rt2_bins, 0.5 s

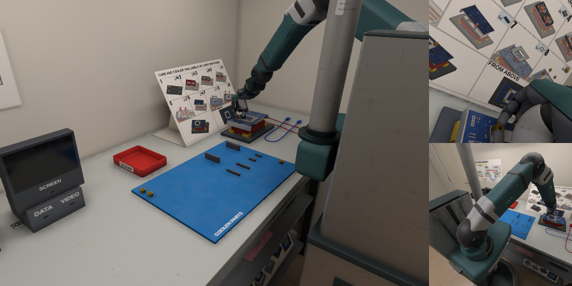R 323 612 67, 0 0 -100, 42 91 0, 2, tips 18 34 106, 19 58 109, 6 45 69. Base. Camera -625 25 478, 72 54 -43, 60 -80 2

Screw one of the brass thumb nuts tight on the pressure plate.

0 128 128 128 128 128 128 240 121 125 129 133 133 129 128 128 128 128 128 128
